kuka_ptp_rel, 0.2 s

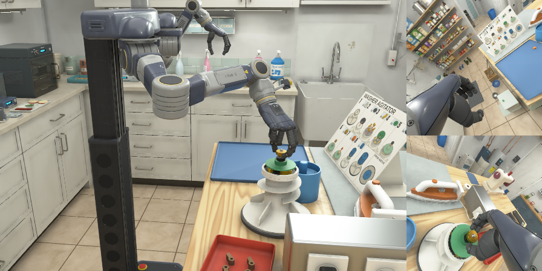R joints 57 80 -88 100 43 -95 90, 516 -334 226, 0 0 -100, 62 -78 0, 32, tips 15 25 124, 23 71 125, 6 72 125, -10 43 56, -22 42 51. L joints 104 74 -34 116 94 -110 5, 281 421 406, 0 0 -100, -100 0 0, 40, tips 15 -19 124, 21 -74 125, 4 -75 125, -12 -75 122, -27 -77 109. Torso joints 745. Base. Camera 399 -1359 635, -10 94 -34, 99 10 0

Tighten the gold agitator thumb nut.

R: PTP_REL {A1 8.21, A2 0.33, A3 -0.82, A4 3.04, A5 3.88, A6 15.40, A7 -21.18}
R: GRIP(34.5)
R: SET_ring({ring_x 0.1, ring_y -1.9, ring_z 4.2})
R: SET_little({little_x -0.4, little_y -1.6, little_z 3.1})
L: PTP_REL {A1 -0.05, A2 0.03, A3 -0.03, A4 -0.04, A5 -0.03, A6 0.02, A7 0.01}
L: GRIP(40.2)
